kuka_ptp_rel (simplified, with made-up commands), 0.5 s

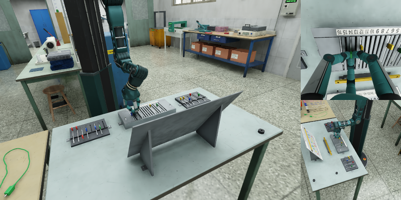R joints 46 -2 97 -31 -115 -66, 225 -206 873, 6 6 -100, 98 19 7, 1, tips 0 -9 151, 9 5 152, -6 3 151. Torso joints 828. Base. Camera 568 -937 1375, -28 83 -48, 96 28 -6

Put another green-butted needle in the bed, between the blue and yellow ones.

PTP_REL {A1 0.00, A2 -0.02, A3 -0.17, A4 0.04, A5 0.18, A6 0.11}
GRIP(4.7)
SET_thumb({thumb_x 0.0, thumb_y -5.0, thumb_z 1.6})
SET_index({index_x 6.9, index_y 8.2, index_z 4.1})
SET_middle({middle_x -4.6, middle_y 1.3, middle_z 1.8})
